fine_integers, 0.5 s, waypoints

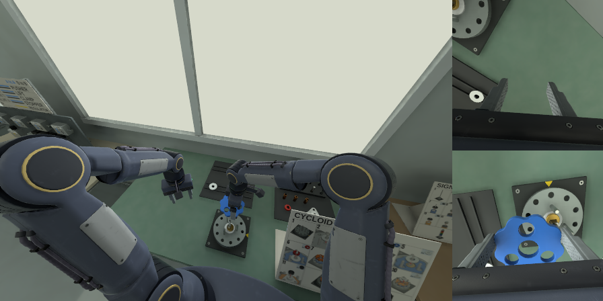R 402 67 143, 1 0 -100, -100 3 -1, 101. L 355 297 181, 0 0 -100, -53 85 0, 61. Base. Camera 55 23 762, 73 19 -65, 25 -97 0
40197,6712,14339,-21808,22536,-63,10070,35533,29704,18107,8650,-30183,-44,6058,0,0,0

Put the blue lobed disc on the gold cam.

34493,5881,13784,-22137,22284,-66,9083,35535,29686,18115,8652,-30191,-59,6058,12,12,5
